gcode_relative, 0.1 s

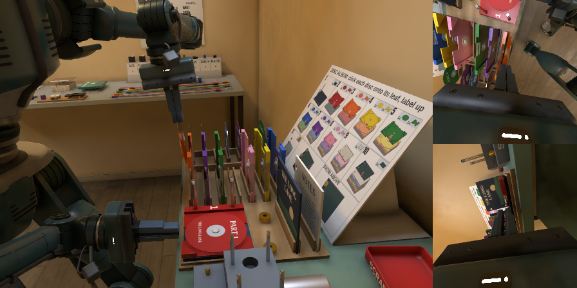R 360 15 34, 93 35 -6, -6 -1 -100, 4. L 314 185 207, 10 3 -99, -93 -35 -10, 0. Base. Camera 603 -435 421, -28 88 -39, 96 29 -5

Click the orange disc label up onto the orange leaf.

T1 G91 G1 X0.0 Y0.0 Z0.0 A0.0 B0.0 C0.0 S7.1
T2 G91 G1 X-0.1 Y-0.5 Z-0.6
